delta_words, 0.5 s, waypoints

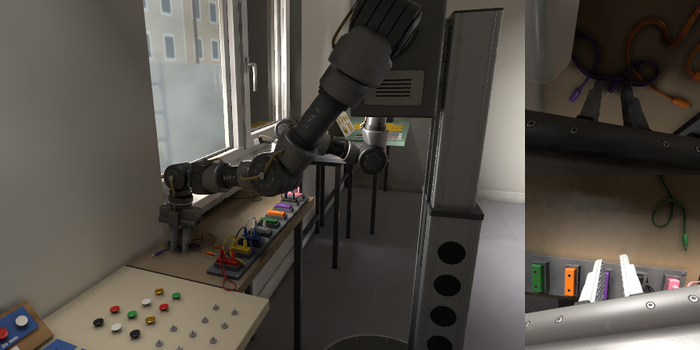R 15 389 1267, -30 95 5, 8 -2 100, 22. L -252 480 952, -9 99 -11, 96 5 -27, 26. Base. Camera 1235, -1 27 96, 100 2 0

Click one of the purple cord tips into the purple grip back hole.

R right 0 L right 5 down 2 away 7 close 10 B500500500
